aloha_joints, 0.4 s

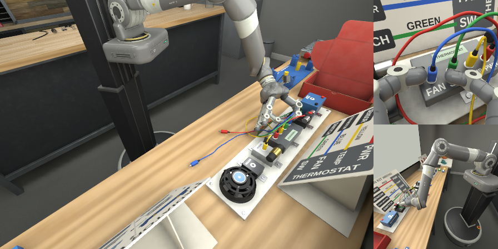R joints 11 72 26 89 87 -87 84, 754 -121 886, 50 -74 -45, -83 -55 -1, 23, tips 0 -24 158, 30 123 158, 0 23 160, -30 123 159. Torso joints 859. Base. Camera 544 -732 1356, -25 70 -67, 95 29 -5
[0.191, 1.254, 0.453, 1.561, 1.520, -1.525, 1.460, 0.15, 0.000, -0.024, 0.158, 0.030, 0.123, 0.158, 0.000, 0.023, 0.160, -0.030, 0.123, 0.159, 0.859, 0.000, 0.000, 0.000]

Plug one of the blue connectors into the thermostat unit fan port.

[0.179, 1.245, 0.456, 1.562, 1.547, -1.540, 1.456, 0.17, 0.000, -0.027, 0.158, 0.030, 0.124, 0.157, 0.000, 0.022, 0.160, -0.030, 0.125, 0.156, 0.859, 0.000, 0.000, 0.000]
